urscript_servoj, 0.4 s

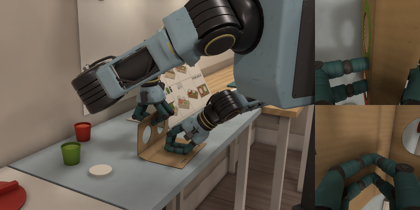R joints 46 11 -97 102 3 -65 69, 380 139 872, 56 43 -70, 55 43 71, 0, tips 18 2 128, 19 10 132, -19 10 132, -19 2 126. L joints 45 44 -55 104 68 -98 87, 428 177 926, -11 -9 -99, -79 -60 14, 0, tips 19 9 105, 19 -5 102, -19 -5 102, -19 8 105. Torso joints 773. Base. Camera -490 626 1307, 86 -43 -29, -45 -90 0
servoj([0.8019, 0.1861, -1.6924, 1.7823, 0.0438, -1.1400, 1.2025]) # right
rq_move(255) # right
set_thumb([0.018, 0.002, 0.128]) # right
set_index([0.019, 0.010, 0.132]) # right
set_middle([-0.019, 0.010, 0.132]) # right
set_ring([-0.019, 0.002, 0.126]) # right
servoj([0.7844, 0.7608, -0.9658, 1.8189, 1.1879, -1.7020, 1.5184]) # left
rq_move(255) # left
set_thumb([0.019, 0.009, 0.105]) # left
set_index([0.019, -0.005, 0.102]) # left
set_middle([-0.019, -0.005, 0.102]) # left
set_ring([-0.019, 0.008, 0.105]) # left
set_torso([0.773])
set_base([0.000, 0.000, 0.0000])

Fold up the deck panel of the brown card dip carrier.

servoj([0.7940, 0.1884, -1.6984, 1.7716, 0.0172, -1.1223, 1.2163]) # right
set_thumb([0.019, 0.022, 0.114]) # right
set_index([0.019, -0.032, 0.100]) # right
set_middle([-0.019, -0.032, 0.099]) # right
set_ring([-0.019, 0.030, 0.104]) # right
servoj([0.7692, 0.7624, -0.9832, 1.8794, 1.1498, -1.7004, 1.5723]) # left
set_thumb([0.019, 0.005, 0.102]) # left
set_index([0.019, 0.004, 0.096]) # left
set_middle([-0.019, 0.004, 0.095]) # left
set_ring([-0.019, -0.006, 0.089]) # left
